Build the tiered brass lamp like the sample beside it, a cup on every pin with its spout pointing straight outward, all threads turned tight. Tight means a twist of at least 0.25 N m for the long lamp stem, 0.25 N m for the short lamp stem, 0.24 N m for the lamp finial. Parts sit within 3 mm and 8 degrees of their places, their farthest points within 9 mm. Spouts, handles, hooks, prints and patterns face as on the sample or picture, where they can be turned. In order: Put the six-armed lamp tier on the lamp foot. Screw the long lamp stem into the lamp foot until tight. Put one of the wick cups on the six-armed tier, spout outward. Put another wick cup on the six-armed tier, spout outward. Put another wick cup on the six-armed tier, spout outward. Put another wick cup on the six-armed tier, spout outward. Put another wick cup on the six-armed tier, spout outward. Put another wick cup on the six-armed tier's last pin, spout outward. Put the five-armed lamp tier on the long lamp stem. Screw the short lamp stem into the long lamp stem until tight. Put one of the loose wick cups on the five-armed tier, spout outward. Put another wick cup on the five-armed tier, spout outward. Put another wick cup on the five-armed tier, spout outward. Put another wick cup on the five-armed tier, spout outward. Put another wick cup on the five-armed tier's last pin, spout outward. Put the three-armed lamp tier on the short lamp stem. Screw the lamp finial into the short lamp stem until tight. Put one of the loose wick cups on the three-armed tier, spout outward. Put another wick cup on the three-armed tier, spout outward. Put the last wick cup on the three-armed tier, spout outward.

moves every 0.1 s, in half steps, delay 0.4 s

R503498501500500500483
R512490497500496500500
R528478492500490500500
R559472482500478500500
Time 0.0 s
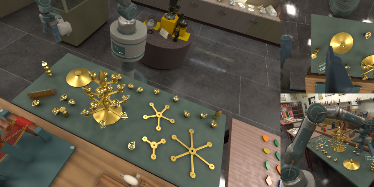C554 R386660458500600501584501445090e450565522

R590480472500466500500
R612490463499456498500
R618498460499452498500
R619502458499448498500
R619504457499444496500
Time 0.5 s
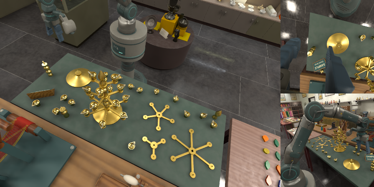C554 R394657456500600501589500455073e454563522

R619504459499440496500
R618504460500438496500
R621504459500436496500
R619506460501434496500
R618508460499434496500
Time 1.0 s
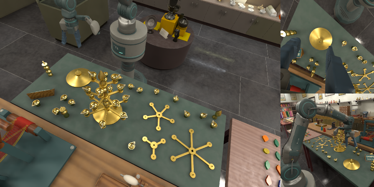C554 R424657445501600501600499500073e467558522

R618508460500434496500
R618510461500434496500
R616514460502434497500
R616518462503434497500
R615520461502434496500
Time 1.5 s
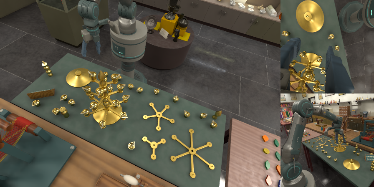C554 R455659434502600502583497556073e477558518

R613526462501436497500
R610530462501438497500
R610536463501440497500
R607542463502442498500
R605550465502444500500
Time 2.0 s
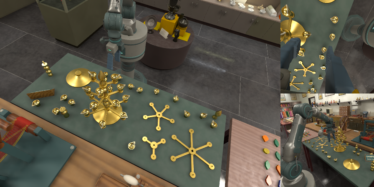C554 R485664423502600506536493593073e487562508

R602554464500448500500
R600560466500452498500
R595564466500454498500
R588572470500460500500
R582576472500464500500
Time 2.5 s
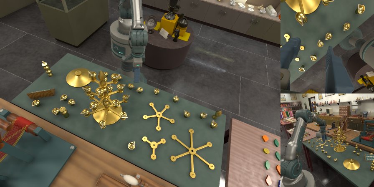C554 R513676413498600509484490598073e500573495

R560570480498472499500
R536558488498482499500
R515536495498492499500
hold
hold
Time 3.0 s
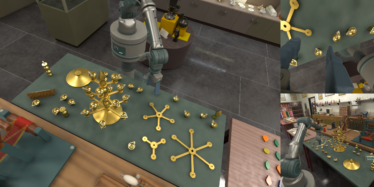C554 R537694404494599510448488585073e514589483

hold
hold
hold
hold
R498494506
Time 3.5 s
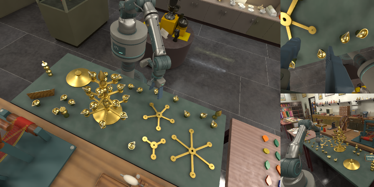C554 R540701403494599509443489582073e518596479

hold
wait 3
B503505500
B509514500
B515524500
B520532500
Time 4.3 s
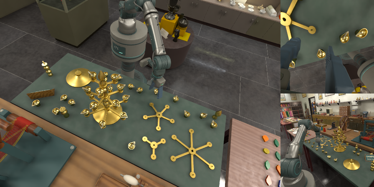C554 R540701403494599509444489582073e518595480

B525540499
B529547499
B533552499
B535556500
B537559500
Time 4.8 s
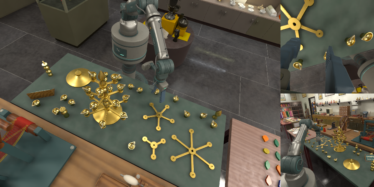C554 R544701394494599509444489582073e522596470

B537560500
B537559499
B536557499
B534553499
B530548500
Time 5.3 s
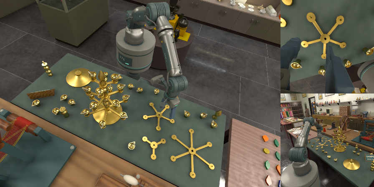C554 R557701365494599509444489582073e535595441

B526542500
B521534500
B516525500
B510516500
hold
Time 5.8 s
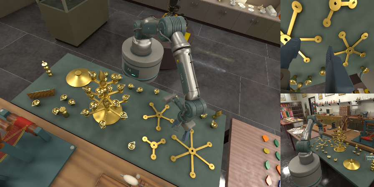C554 R571701334494599509444489582073e549595411

hold
hold
hold
hold
hold
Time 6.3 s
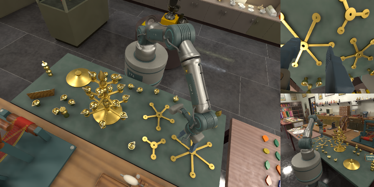C554 R577701321494599509444489582073e555595399

hold
R506488502500496500500
R519482501500490500500
R538498497500482500500
R555524495500474500500
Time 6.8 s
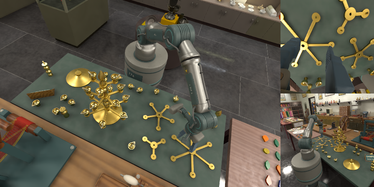C554 R577701322494599509444489582073e555595399

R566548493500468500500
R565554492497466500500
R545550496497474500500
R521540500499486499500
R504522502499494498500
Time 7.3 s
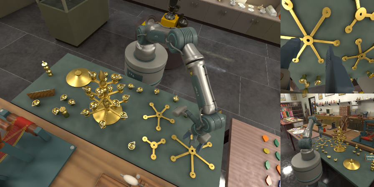C554 R586703320492599508432489573073e559599398

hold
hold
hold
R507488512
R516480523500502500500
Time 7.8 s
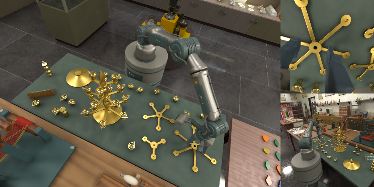C554 R594714319491599506421489561073e566609395

R529482543
R538494554
R535506549
R521514532500502500500
R508512514
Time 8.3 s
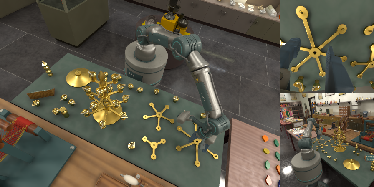C554 R596711322491599506422489562073e566606396

hold
hold
hold
R507500515
R513506523
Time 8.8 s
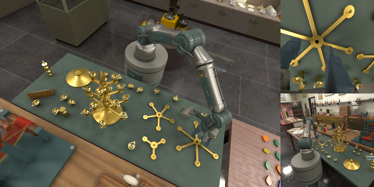C554 R602714330491599506422489562073e570602401

R512512521
R503518510
R500522503
R500520500
R502514499
R500508497500500500493
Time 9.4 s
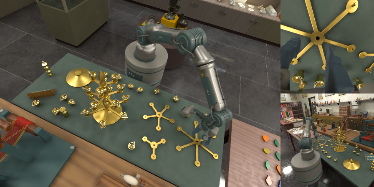C554 R604715333491599506422490562073e571601402

R500504497
R500502497
hold
R502498499
R500498500500500500460
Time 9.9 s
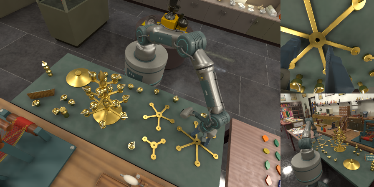C554 R605720332491599506422489562073e572605400

R500498500500500500460
R495500507500500500460
R495500507500500500490
R497500505500500500490
R498500504501500502490
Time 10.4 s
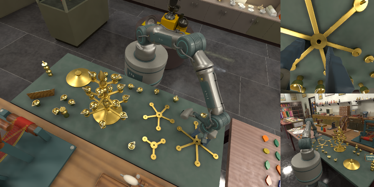C554 R605721331492599506422490562057e572606399

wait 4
R497476505
R497446505501502502500
R497404503
R497374503496504498500
R494356505496506498500
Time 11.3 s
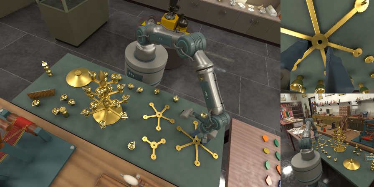C554 R605721331492600506422490562057e572606400

R490356506496508498500
R485360507497508500500
R481364512497508500500
R474366516497508500500
R467368520499510499500
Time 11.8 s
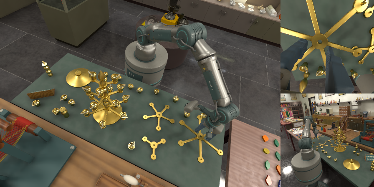C554 R604699332491599508424488564057e569595405

R457372525499512499500
R451376527497512500500
R440384534497514500500
R429394541497516500500
R417406545497520500500
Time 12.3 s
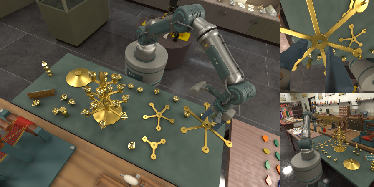C554 R598666335492599508429489570057e562580414

R409416550497522500500
R402428555497524500500
R398438559497524501500
R394448559499526502500
R392456559499528502500
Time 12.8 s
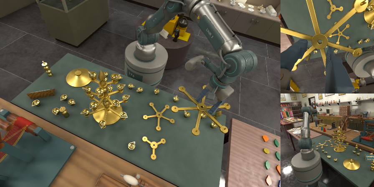C554 R582640344494599509440489579057e551565427

R390460560499530502500
R389464562497532501500
R388466562497534501500
R388472561499536504500
R388476561499538504500
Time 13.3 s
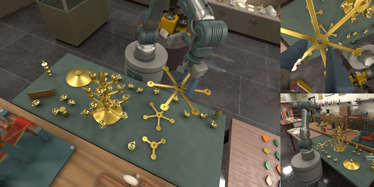C554 R556627358497599510460489591057e537554445

R389480562500538502500
R388482563498540502500
R387486563498542504500
R386488561498544504500
R385492561501546504500
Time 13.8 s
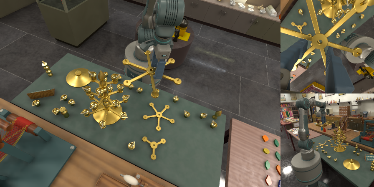C554 R527621374500599511491489599057e529549462

R385498561501546504500
R385502562499546504500
R387506562500546504500
R387508560500546504500
R386512560500546504500
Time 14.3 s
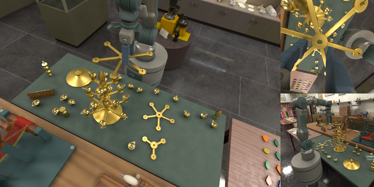C554 R499619390505599510529489595057e526547473

R386518558501544504500
R389524559501544504500
R390528558502542504500
R392538557501538506500
R398548553501536506500
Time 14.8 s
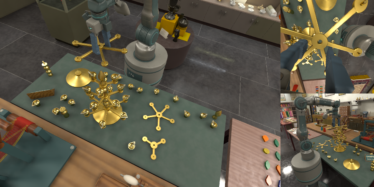C554 R470622405509599508565488575057e523547474

R406564549500534504500
R415576544501530503500
R426590540503524503500
R438598534502522505500
R451608526503518505500
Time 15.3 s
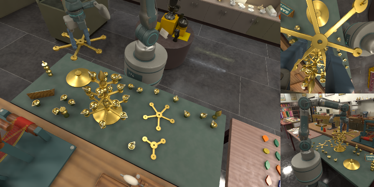C554 R443633420511599504588488546057e513549470

R462612522501516502500
R469616515501512502500
R479610512501510504500
R491570506
R499522504
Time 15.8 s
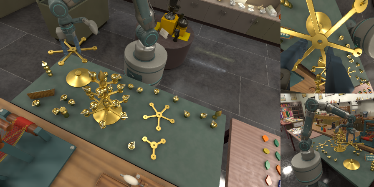C554 R425658429511599502596489526057e496554465

hold
hold
hold
hold
R502492500504500503500
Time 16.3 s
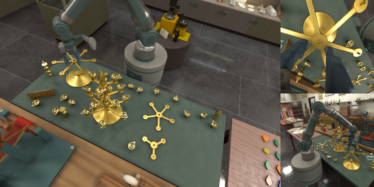C554 R420681431511599501597489519057e484560462

R504492499
R504492499501500504500
hold
hold
hold
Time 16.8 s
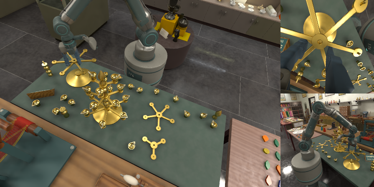C554 R420681432511599502598489519057e484560461

R498538502502502502500
R495582503502504502500
R497590504502504500500
R498560502502504502500
R504524503
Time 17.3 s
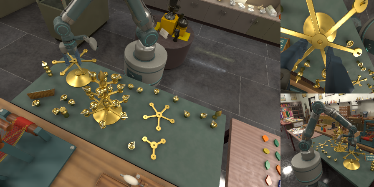C554 R420681431510599502598490519057e484559461

hold
hold
R500490500
hold
R498496502503500505500
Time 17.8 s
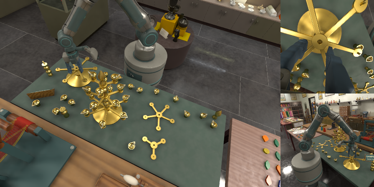C554 R419699432511599502598489516057e474566457

R495500503505502505500
R498502502505502505500
R500502500
R504504501
R504508503
